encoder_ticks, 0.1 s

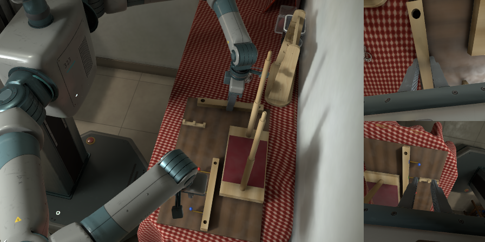R joints 103 61 -101 119 104 -75 -36, 515 -268 154, -1 26 -97, -100 -3 0, 33. L joints 86 37 -97 99 -91 82 -113, 595 186 26, -7 -1 -100, 8 -100 0, 27. Torso joints 598. Base. Camera 616 -713 1113, -13 58 -80, 97 22 0
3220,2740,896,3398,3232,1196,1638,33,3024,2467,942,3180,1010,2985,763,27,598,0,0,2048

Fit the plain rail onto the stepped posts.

3220,2740,896,3398,3232,1196,1638,33,3031,2469,945,3183,1017,2992,764,17,598,0,0,2048
